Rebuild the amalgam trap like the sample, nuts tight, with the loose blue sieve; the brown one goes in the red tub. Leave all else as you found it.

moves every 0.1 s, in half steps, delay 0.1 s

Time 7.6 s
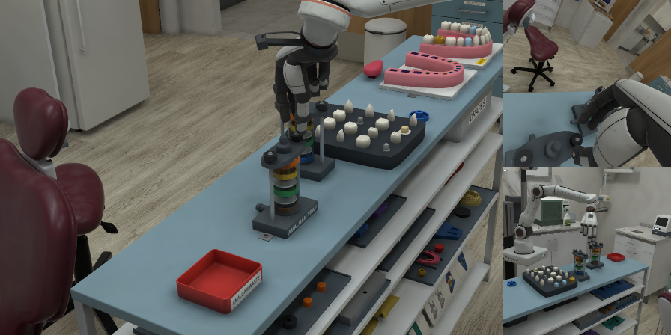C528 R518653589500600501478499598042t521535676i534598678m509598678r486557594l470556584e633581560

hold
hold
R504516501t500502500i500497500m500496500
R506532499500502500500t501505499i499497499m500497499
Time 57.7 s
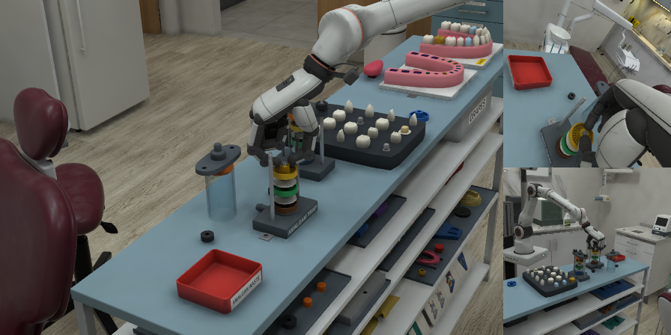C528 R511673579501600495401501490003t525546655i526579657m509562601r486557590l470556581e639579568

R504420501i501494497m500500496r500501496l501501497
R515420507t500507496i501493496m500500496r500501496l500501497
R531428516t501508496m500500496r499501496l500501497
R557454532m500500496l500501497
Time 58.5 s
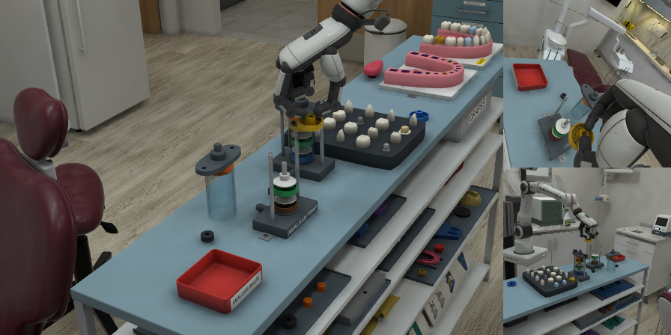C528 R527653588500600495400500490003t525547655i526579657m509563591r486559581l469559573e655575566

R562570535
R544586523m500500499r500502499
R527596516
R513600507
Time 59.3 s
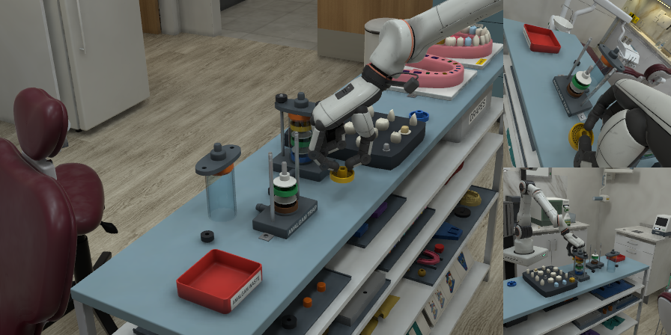C528 R541692597502600495401501490004t525547655i526579657m509564589r486561580l469559572e651576570

R502548498
R502524498
hold
R502500500
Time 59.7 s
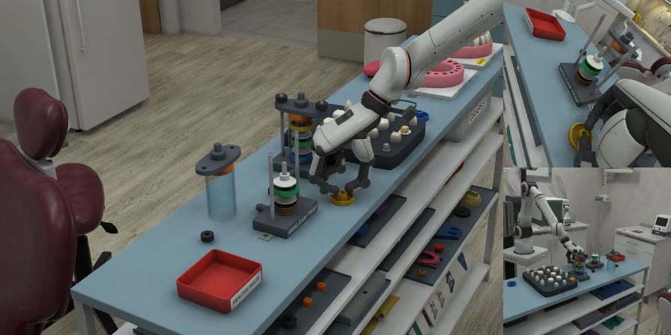C528 R541701597501600495401501490004t525546655i526579657m509564589r486561580l469559572e648577572

hold
Rt500506498i501495498
Rt500502499i500498499
R500498500t500499500i500501500
Rt500498500i500502500
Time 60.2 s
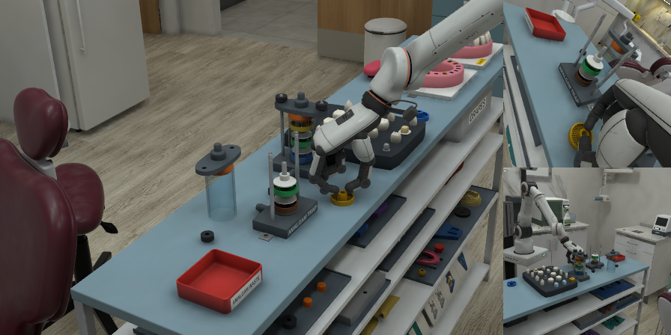C528 R541701597501600495401501490004t525546655i526579657m509564589r486561580l469559572e648577572

R500496498t500497500i500503500
R502476498t500496500i499506500m500499503r500499502l500499502
R502452500t500496500i499509500m500499508r500500505
R502426500t500499500m500497510r500497508l501497507
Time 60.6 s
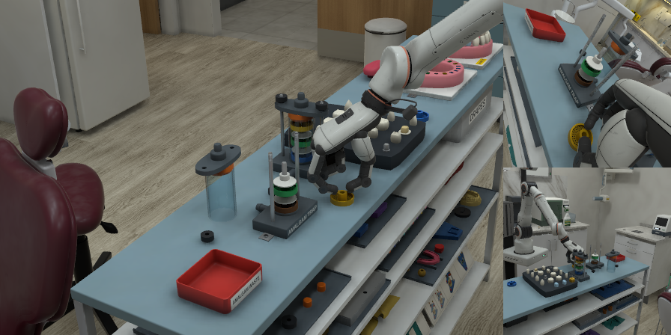C528 R541698597501600495401501490009t525543655i526584657m509563591r486561581l469559573e651576570

R502408500t500501500m500498510r500498504l501499504
R500396500m500500508r500496506l501498507
R500394500i500500499m500501506r500498507l501499506
R500398500
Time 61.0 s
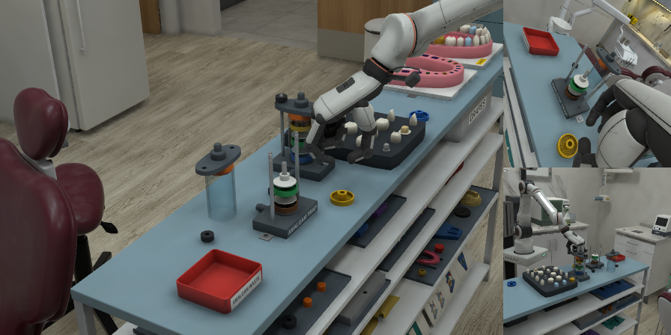C528 R541680597501600495400500490011t525543655i525590657m509561602r486558587l469557579e658574567

R493398496r500500503
R467418481l500500501
R440442465
R422468454r500500501
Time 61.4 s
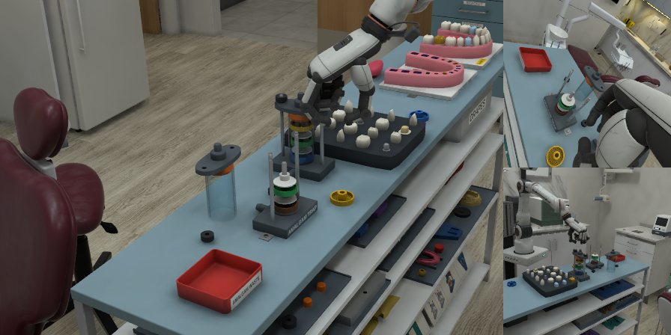C528 R536658594501600495400500490011t525543655i525590656m509562605r486557593l470556584e659574565

R414480450
R412490450
R420500453
R440536463
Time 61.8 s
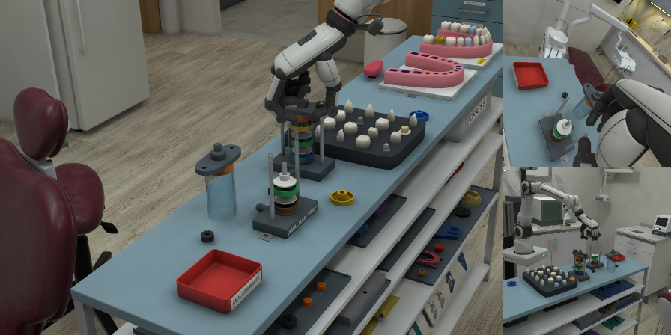C528 R517654583502600495401502490011t525543655i525590656m509562605r486557594l469556584e645577567

R469576480
R489596492
R500594500
R504572501
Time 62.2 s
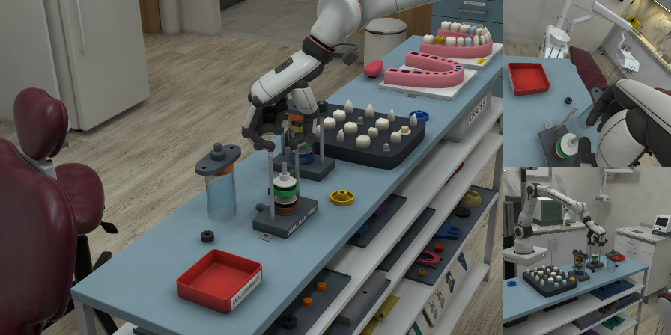C528 R511668579502600495401502490011t525543655i525590656m509562605r486557594l469556584e639579568

R504550501
R504528501
hold
hold
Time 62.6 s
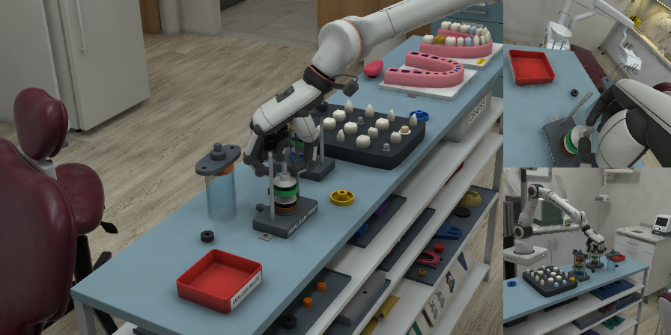C528 R511680579501600495401501490011t525543655i525590656m509562605r486557594l469556584e637580569

hold
Rt500503499i500498500
Rt500505499i500495500
Rt500505500
Rt500499500i500495500
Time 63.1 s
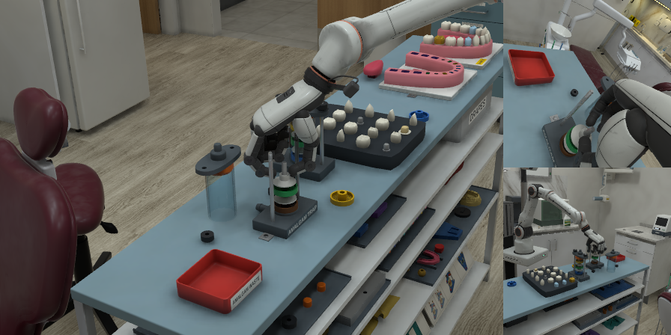C528 R511680579501600495401501490008t525545654i525588656m509562605r486557594l469556584e637580569

Ri501495500
Ri501495500
Ri501495500
Ri500495500
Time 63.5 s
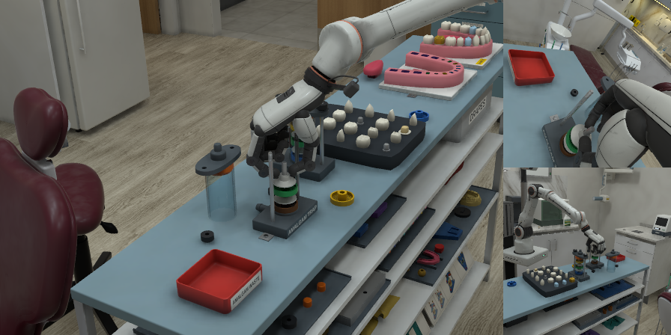C528 R511680579501600495401501490006t525544654i526581657m509562605r486557594l469556584e637580569

Rt500502500i500499500
Rt500505499i500498498m500500499r500501498l501500499
R504494501i500498498m500500496r500500496l501501497
R502474500t500505499i500496498m500499495r500500496l501500496
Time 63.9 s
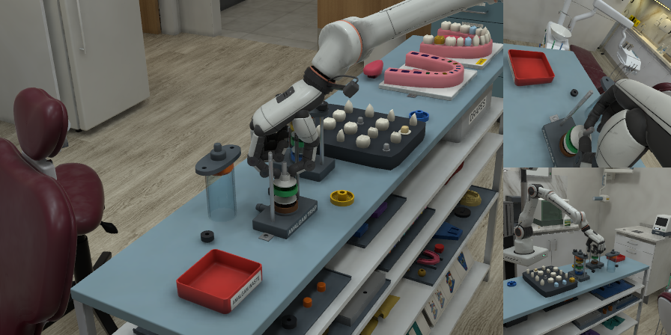C528 R511680579501600495401501490004t524546654i526580656m509562605r486557593l470556584e637580569

R502450500m500500495r500500496l500500496
R502426500t501505498i501495498m500500495r500500496l500500497
R502418502t501506498i501494498m500500496r499500496l500501497
R497414505t501507497i501494497m500500496r499501496l501501497
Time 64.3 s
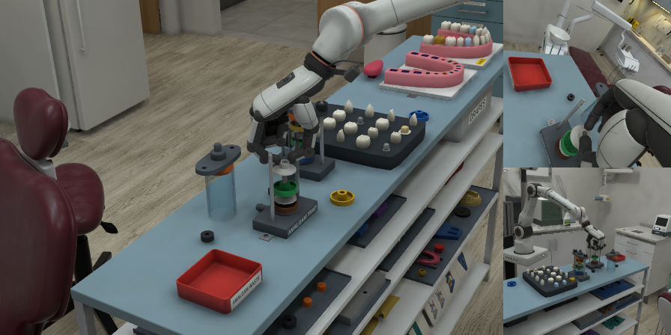C528 R511670579501600495401500490003t524547655i526580657m509562599r486557588l470556580e640579568

R491422516t500508497i501493497m500500496r500501496l501501497
R471458543t500509497m500500496r500501496l501501497
R451494570t501509497m500501496l500501497
R442522584m500501497r499501497l500501497
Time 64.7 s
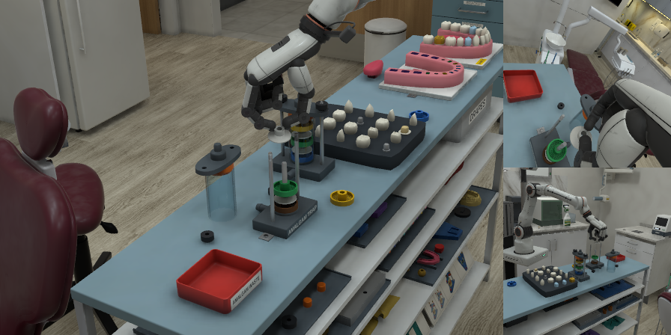C528 R506655586501600495400500490002t524547655i526579657m509562593r486558583l470558575e634581571

R442528586
R442532586m500501498r500502498l500501499
R445536581
R457556563
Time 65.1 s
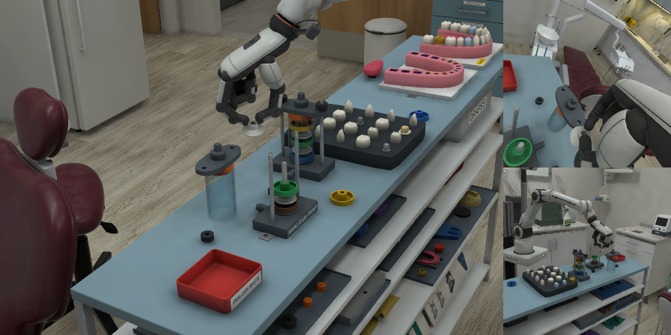C528 R494661602502600495401502490003t524547655i526580657m509563590r486558581l469559573e622590578

R471580541r499502499
R488598520
R499604506
R502604498
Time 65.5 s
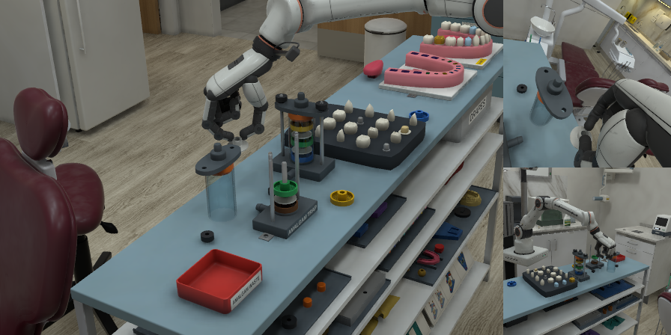C528 R487677612502600494401502490003t524547655i526580657m509563589r486561580l469559573e612599585

R502602498
R502580498
R502554498
R502526498
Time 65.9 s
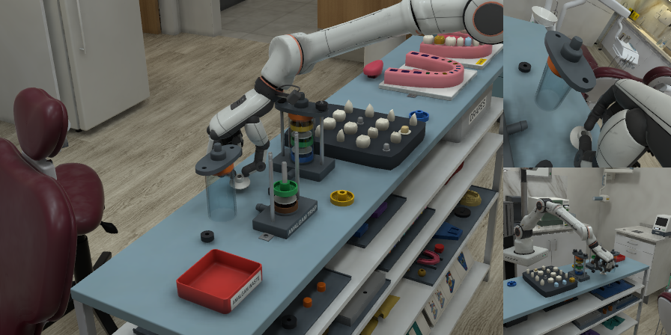C528 R487698612502600495401501490003t524547655i526580657m509563589r485561580l469559573e609603586

Rt500506497i501494497l500500499
Rt500507497
Ri501494497
Rt501506497i501495498
Rt500502499i500498499
R504502499t500499500i500501500
Rt500498500i500502500
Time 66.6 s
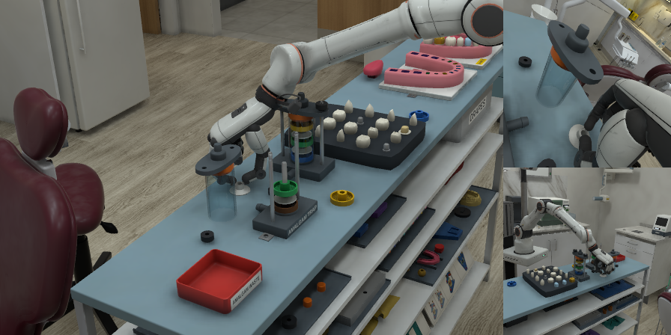C528 R487701612501600495401500490003t524547655i526579657m509563589r485561579l468559572e609603586

R504498499t500497500i500503500
R502478498t500497500i499503500
R502452500t500495500i499507500m500499502r500499502l500499502
R502424500t500497500i499508500m500499508l500499504
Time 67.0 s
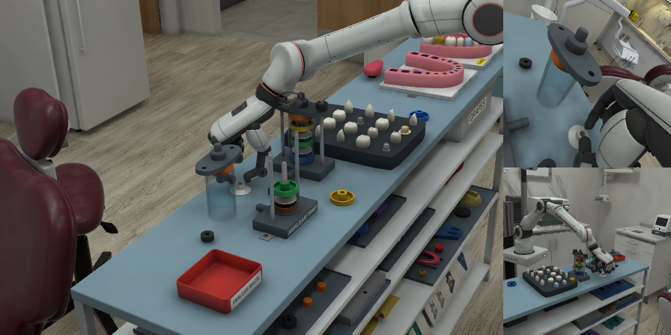C528 R487697612501600495401501490009t524543655i525584657m509563590r485561580l468559572e610602586

R502406498t500500499m500499508r500497508l501498504
R502400498t500502500m499500509r500498505l502498508
R505400495t500502500m499500508r501496506l501499504
R517408477m500500507r501497505
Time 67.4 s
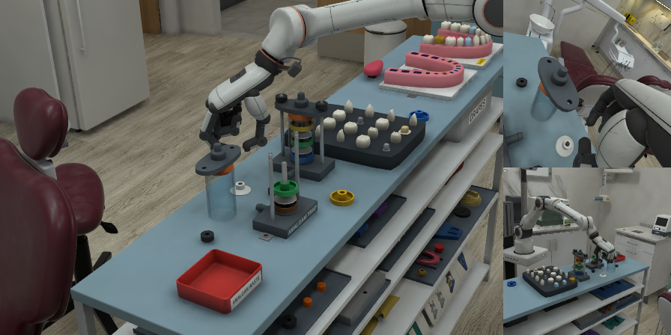C528 R487679612501600495400500490012t524543655i525590657m509562599r486558586l469557579e613598585

R531418457i500499500m500500503l500500502
R543432439m500500502r500500503
R551442429
R553450427r499501502l501500502
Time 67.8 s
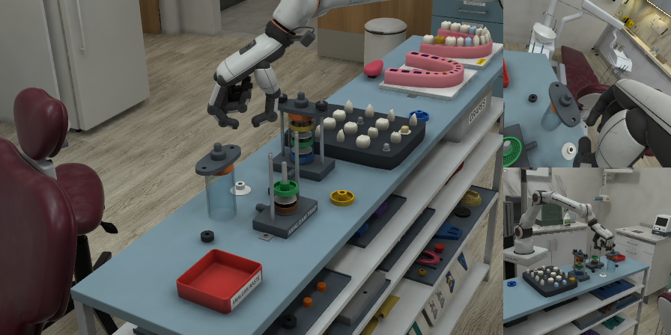C528 R496661600500600495400500490011t524544655i525590657m509562604r486556591l469557582e625587577

R553452427m500500501
R553452427r500501502l501500502
R551462427l500499501
R540506443r500501501l500499501
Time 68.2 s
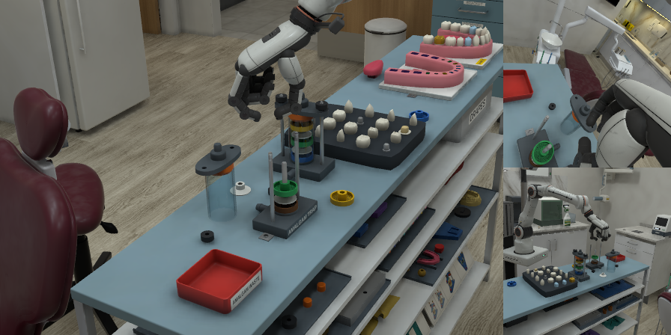C528 R506652586500600495400499490011t524544655i525590657m509561605r486556593l470557583e636581571

R528554463
R514588482
R507598495
R504598501
